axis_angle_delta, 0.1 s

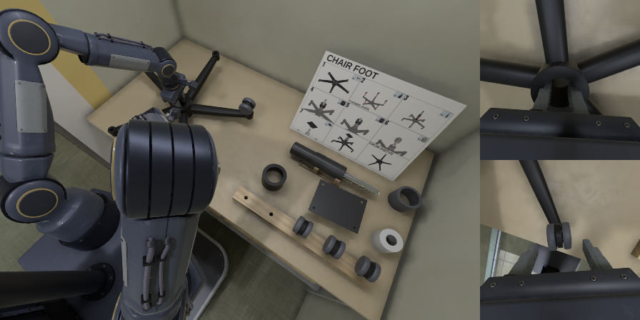R 363 57 119, 11 9 -99, 42 -90 -3, 74. L 570 253 62, 10 9 -99, -97 -23 -12, 27. Base. Camera 221 -301 743, 36 27 -89, 57 -82 -2

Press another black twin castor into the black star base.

right position: 0.3 -4.3 2.3; rotation: -0.18 0.26 -0.95 3.7
left position: 0.0 -0.1 0.5; rotation: -0.81 -0.57 0.12 0.5; gripper: 3.5
base: 0.0 0.0 0.0
